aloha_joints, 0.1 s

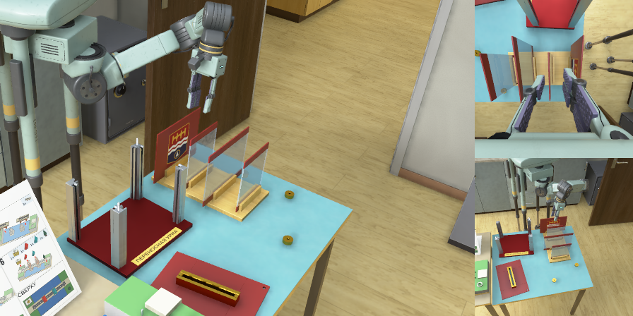R joints -43 110 58 99 56 108 39, 626 -114 1035, -6 -16 -98, -94 33 0, 34. Torso joints 549. Base. Camera 962 -1507 1795, -13 83 -54, 97 22 11
[-0.756, 1.914, 1.020, 1.724, 0.976, 1.892, 0.683, 0.28, 0.549, 0.000, 0.000, 0.000]

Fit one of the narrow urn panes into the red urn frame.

[-0.788, 1.916, 1.056, 1.746, 0.980, 1.848, 0.697, 0.28, 0.550, 0.000, 0.000, 0.000]
